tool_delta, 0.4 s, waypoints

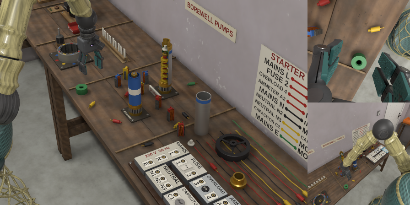R -279 1086 1735, 0 100 -1, -80 -1 -60, 66. Base. Camera 1248, 0 59 80, 100 1 0

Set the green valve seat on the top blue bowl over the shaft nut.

R438522586501499456500 B500500500
